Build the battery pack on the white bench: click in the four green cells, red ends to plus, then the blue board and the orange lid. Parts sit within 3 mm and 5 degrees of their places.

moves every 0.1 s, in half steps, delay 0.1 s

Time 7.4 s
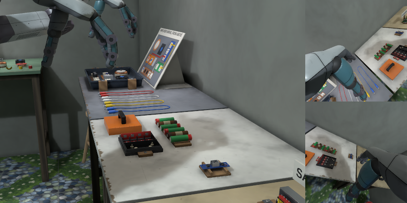C516 R459530445500600500600500497119t521486652i530630654m506630655e381525354 L463525568500600500400500503119t522514652i530370654m506370654e391519664

hold
Li499500500m500502500
Li497500500m500524498
Li495500500m500554482
Li494500499m502566454
Li495500499m503546449
Lm502519465
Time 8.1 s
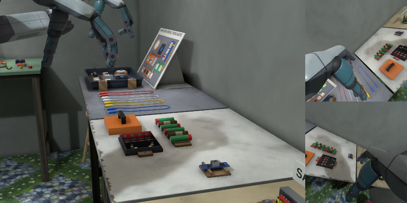C516 R459530445500600500600500497119t521486652i530630654m506630655e381525354 L463525568500600500400500503094t522514652i525372654m506426633e391519664

Lm501505486
Lm500502492
Lm500500494
hold
hold
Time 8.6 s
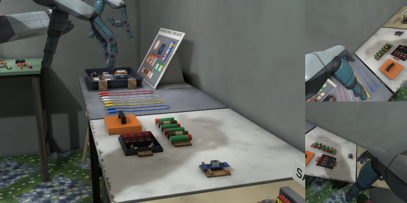C516 R459530445500600500600500497119t521486652i530630654m506630655e381525354 L463525568500600500400500503083t522514652i522376654m508446594e391519664

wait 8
R516498493 L512512491500498500500t500497501i499504500
R537496486 L525526481500496500500t500493501i499505500
R573494475 L549550464500492500500t500491501
R603492466 L570566449500488500500i500498498
R616490459 L581580438500488500500t500495500
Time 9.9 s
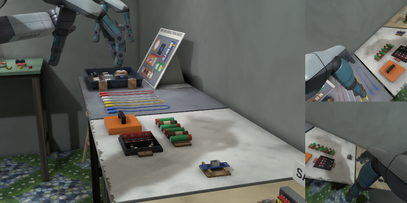C516 R466529443500600500600500497119t521486652i530630654m506630655e384525355 L468529564500600500400500500071t522507653i521385657m508445593e395521661

R612492459 L585584436500486500500t500495500e568528443
R587492468 L583584436500486498500i500502499e564528441
R555492480 L581582436500486498500t500496501i500504501m500500499e563530435
R526494491 L581584436500486498500t500499500i500502500m500501500e561534431
L583586436500486498500e559536427
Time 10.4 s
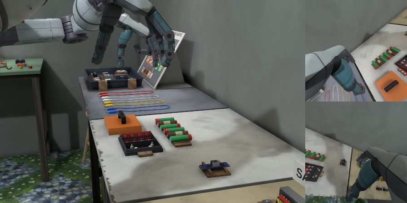C516 R490526435498600501600502498119t521486652i530630654m506630655e392525361 L489550548499600500401499488065t522500653i521384655m508445593e413528645

R502500500 L583586436500486496500e555538426
L579590439500486496500e551540424
L566596449500488496500m500499500e537542438
R500500500 L549600464500492498500e522546455
L525584483e507538480
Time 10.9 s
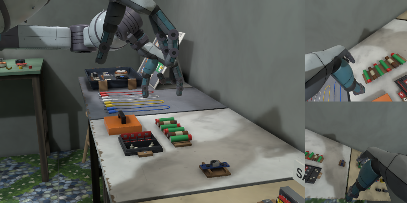C516 R491526434500600500600500497119t521486652i530630654m506630655e393525361 L509573533499600500403499476064t522499653i521384654m508446593e426537627

L508556496
L500528502
hold
L500500500
hold
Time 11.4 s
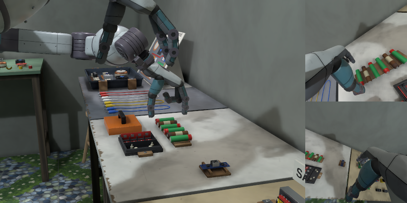C516 R491526434500600500600500497119t521486652i530630654m506630655e393526361 L512586531500600500403500475064t522499653i521384654m508445593e427543624

hold
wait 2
L496504500t500496500i500505500
L490510500t500495500i500506500
L486514503t500495500i500506500
L486516503t500495500i500506500
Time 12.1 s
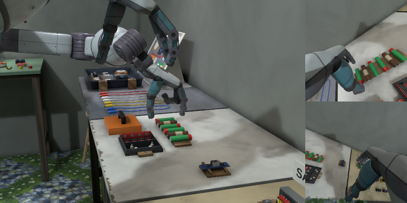C516 R491526434500600500600500497119t521486652i530630654m506630655e393526361 L511587531500600500403500475058t522495653i521389654m508445593e426544624

L490518502500502500500t500495500i500506500
L496516500t500495500i500506500
L500512500t500496500i500506500
L500508500t500496500i500505500
Lt500496500i500505500
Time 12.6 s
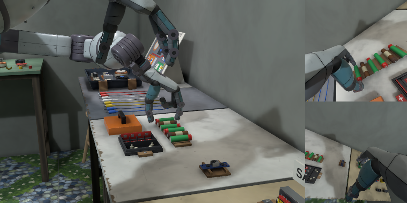C516 R491526434500600500600500497119t521486652i530630654m506630655e393526361 L510591531500600500403500475046t522489653i522399654m508445593e425546626

Lt500495500i500505500
Li500505500
Lt499500500i500501500
Lt500496500i501504500m500500499
Lt500491499i501509499m500501496
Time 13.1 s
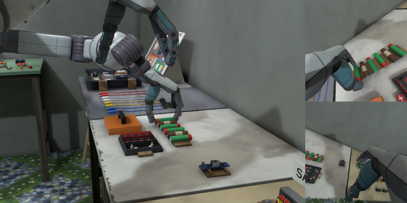C516 R491526434500600500600500497119t521486652i530630654m506630655e393526361 L510591531500600500403500475042t522486653i521403654m508445593e425547626

L500496500t501487499i501511499
L500482500m500500496
L500464494500504500500t500487499i501513499m500500496
L493454472500530500500m500500496e502474504
L484456449500558500500m500500496e497474512
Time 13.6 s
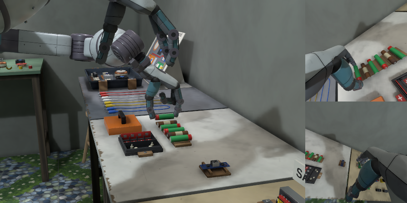C516 R491526434500600500600500497119t521486652i530630654m506630655e393526361 L509586531500600500402500478039t521484653i521404655m508446587e425545626

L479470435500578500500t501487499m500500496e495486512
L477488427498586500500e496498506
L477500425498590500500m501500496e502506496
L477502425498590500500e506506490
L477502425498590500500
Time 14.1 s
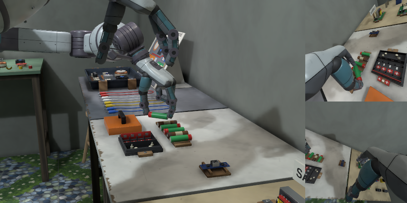C516 R491526434500600500600500497119t521486652i530630654m506630655e393525361 L504581513500600501412500547039t521484653i521404655m509446581e425542627

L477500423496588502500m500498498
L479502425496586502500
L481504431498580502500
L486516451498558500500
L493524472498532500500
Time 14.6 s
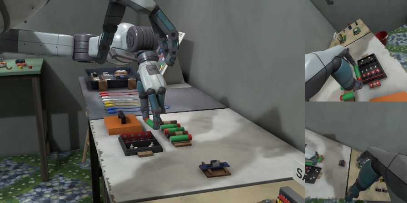C516 R491526434500600500600500497119t521486652i530630654m506630655e393525361 L498582495500600501467500594040t522484653i521404655m509444578e431545616

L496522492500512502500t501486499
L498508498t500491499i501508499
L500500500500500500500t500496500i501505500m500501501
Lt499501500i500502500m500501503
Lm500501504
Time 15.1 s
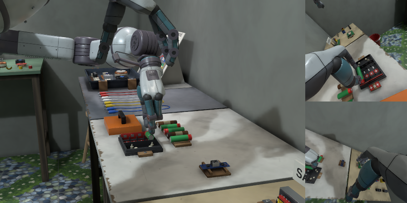C516 R491526434500600500600500497119t521486652i530630654m506630655e393525361 L498585492500600500475500597017t522468652i523417654m509444579e432548612

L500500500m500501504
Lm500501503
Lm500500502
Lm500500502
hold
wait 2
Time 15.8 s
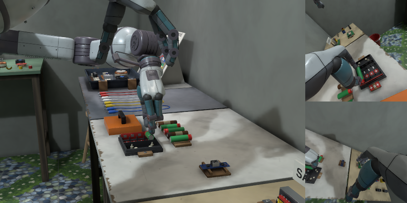C516 R491526434500600500600500497119t521486652i530630654m506630655e393526361 L498585492500600500475500597019t522471652i523416654m509446585e432548612

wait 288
L497496512t500501501i500499500
L491492524t500507501i499492501m499500503
L486496543t500515501i499483501m499500506
L482502549t500517500i499480500m500500503
L488512537t500513500m500500505
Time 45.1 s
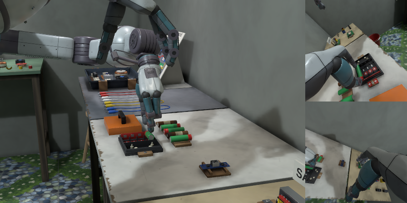C516 R491526434500600500600500497119t521486652i530630654m506630655e393526361 L496584497500600500475500597031t522477653i522407655m508446588e430548616

L495520514
L500524502
L502524500
L502532502502500502500
L502536502i500497501e500506498
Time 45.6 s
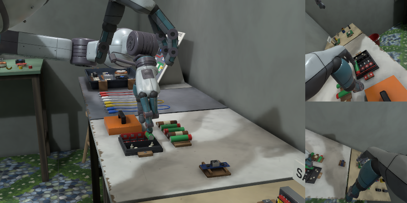C516 R491526434500600500600500497119t521486652i530630654m506630655e393525361 L494586501501600499475502597049t522491653i521396654m508446593e427550620

L504536502
L504518500
hold
hold
hold
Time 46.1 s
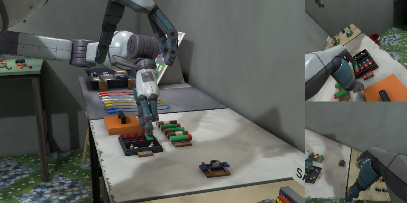C516 R491526434500600500600500497119t521486652i530630654m506630655e393526361 L494588501501600497475503597050t521491653i522394655m508446593e427551621

L504502500t500503500i499494500
L506484500506494504500t500507500i499490500
L522468491504468502500t500509500i500487499
L535460484502440500500i500495500e512458493
L543472480502422500500t500503500
L547488478502414500500i500502500
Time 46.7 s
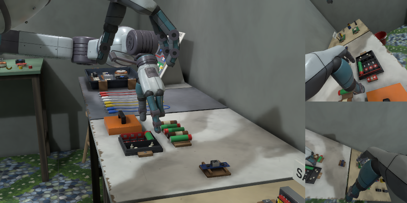C516 R491526434500600500600500497119t521486652i530630654m506630655e393526361 L498584500500600499456500590065t521499653i521382654m508446593e429547620

L549500476500412500500
L551500476500410498500e528486445
L551500478502410498500e533484429
L551498478502410498500e534486414
L549500478502414498500e534490402
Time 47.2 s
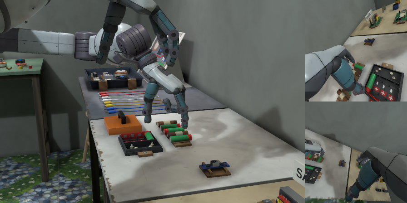C516 R491526434500600500600500497119t521486652i530630654m506630655e393525361 L511582495499600499406499534065t521500653i521384654m508446593e435542608

L547502478502420498500e530490401
L531516485504444498500
L518524491504468498500
L506520498502486498500
hold
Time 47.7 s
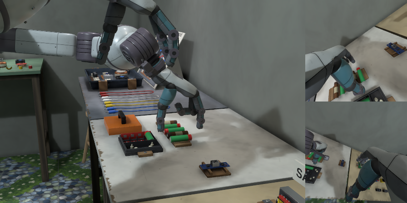C516 R491526434500600500600500497119t521486652i530630654m506630655e393525361 L520585491499600500403499477065t521500653i521384654m508446593e441541589

hold
L500500500
hold
hold
hold
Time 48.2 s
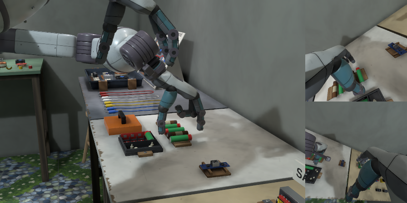C516 R491526434500600500600500497119t521486652i530630654m506630655e393525361 L520585491500600500403500475065t521500653i521384654m508446593e441542588

L500510500t500498500i500502500
L498522500t500495500i500506500
L498526500t500492500i500509500
L500520500t500490500i500510500
L500512500t500489500i500510500
L500508500t500489500i500510500
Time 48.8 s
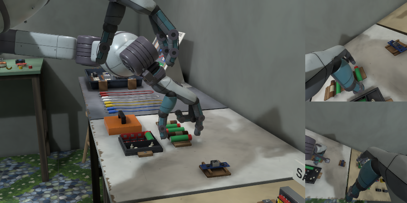C516 R491526434500600500600500497119t521486652i530630654m506630655e393525361 L520589491500600500403500475052t522492653i521393654m508446593e440544588

L500504500t500490500i501511500
Lt500491500i500505500
Lt500499500i500502500m500500499
Lt500496499i501507499m500500497
L500498500t501491499i502512499m500501496
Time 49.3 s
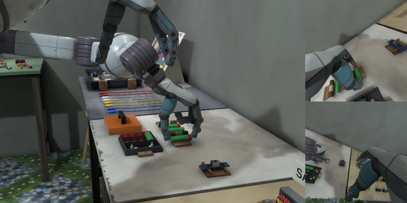C516 R491526434500600500600500497119t521486652i530630654m506630655e393525361 L520590491500600500403500475040t521484653i521401655m508446593e440545588

L500484500m500500496
L498464500500496500500t501487499i501512499m500500496e504478498
L482452501500470500500i501512499m500500496e509472478
L464454502500442500500m500500496e510478460
L450470500500422500500m500500496e512484441
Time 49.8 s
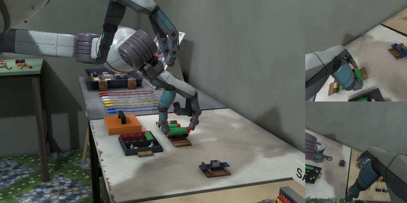C516 R491526434500600500600500497119t521486652i530630654m506630655e393525361 L518584491500600499407500463038t522483653i522403655m508446586e441542587

L444488500502414502500e513460435
L442500500502410504500m500500496e513432433
L444498502504410504500e511392431
L444498504504410502500e505372432
L444496504504410502500m500499498e497380436
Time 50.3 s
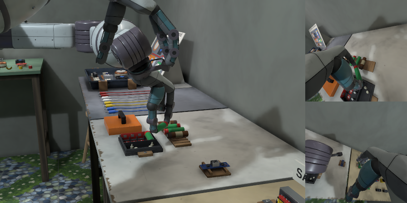C516 R491526434500600500600500497119t521486652i530630654m506630655e393525361 L504582492500600499458499409039t522483653i522403655m508446580e444529573

L446496504502412502500e493406440
L450500504500418504500e492434454
L464512504500442504500e495460466
L480522503500466504500e497476474
L492520500e499490482
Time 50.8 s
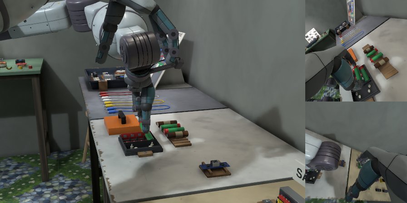C516 R491526434500600500600500497119t521486652i530630654m506630655e393525361 L492583493501600500521499402039t522483653i522403655m508445579e443507561

hold
L500498500
hold
hold
hold
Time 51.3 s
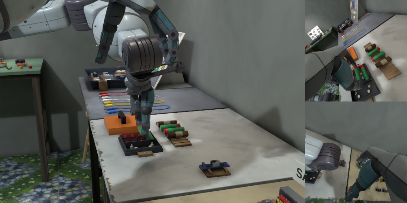C516 R491526434500600500600500497119t521486652i530630654m506630655e393525361 L492584493500600500524500403039t522483653i522403655m508445579e442506559

hold
L500504498e500494492
L498508498e498488492
L498516498e498488490
L500518500e498492492
L500516500
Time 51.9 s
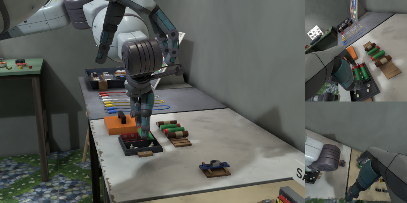C516 R491526434500600500600500497119t521486652i530630654m506630655e393525361 L491587492500600500524500403039t522483653i522403655m508445579e442504558

hold
hold
hold
L500500500t501490499i501509499m500499500e500492494
L500502500t500497500i500503500m500499500e496486492
Lt500501500i500499500m500501500
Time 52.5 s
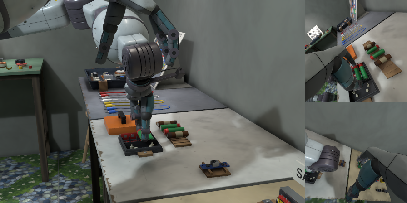C516 R491526434500600500600500497119t521486652i530630654m506630655e393525361 L492588492500600500524500403039t522483653i522403655m508445579e442504557

Lm500501500
Lt500501500i500499500
L500498500t500501500
L500486500t500503500i500497500e496482496
L502474496t500506500i500493500m500500504e493470486
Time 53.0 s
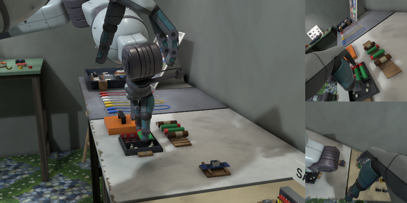C516 R491526434500600500600500497119t521486652i530630654m506630655e393525361 L492588492500600500524500403042t522486653i521401655m508445579e442502556

L507472474t500505500m500500507
L512480449t500502500m500499509e500518454
L515496437m500500508e504550448
L516510441m500500506e508570452
L510524462m500501504e507570474
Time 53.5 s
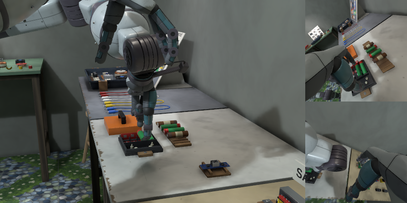C516 R491526434500600500600500497119t521486652i530630654m506630655e392525361 L494583484500600500524500403050t522490653i521394655m508445588e441503548

L505530486e508560494
L500530500500498498500
L498532502m500500501
L500526500i500498500
hold
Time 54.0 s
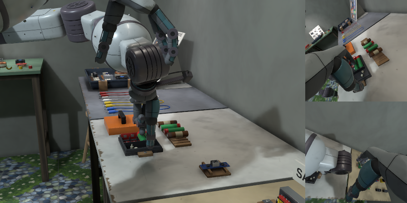C516 R491526434500600500600500497119t521486652i530630654m506630655e393525361 L495587479500600501525501403049t522490653i522395654m508446592e442515544

L500522500
hold
L500518502t500501500i500498501
L500504502t500504500i500493501
L504488504494506500500t500508500i500488500
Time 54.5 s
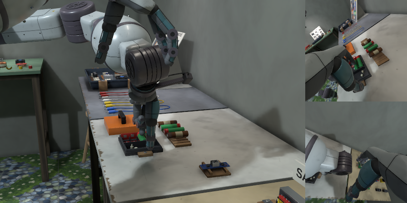C516 R491526434500600500600500497119t521486652i530630654m506630655e393525361 L495588479500600503525503403050t522491653i522395655m508446593e442515543

L517474521494532500500t500508500i499485499
Re500498500 L530464539496562498500i500494499e499424560
L536474551496580498500i500501500e493406572
L538488552498586500500t500501500e492426586
L540500554498588500500e496464604
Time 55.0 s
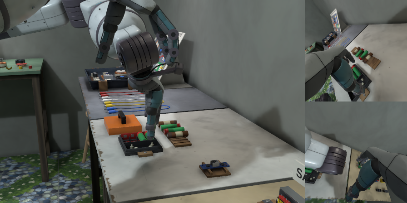C516 R491526434500600500600500498119t521486652i530630654m506630655e393525361 L501582487500600500481500402065t521499653i521383654m508446593e441503553

L542502554498588500500e495482616
L540504554498588498500e489486623
L540498554498588498500e483486623
L538498552498586498500e479494621
L536502549498578498500e479504609
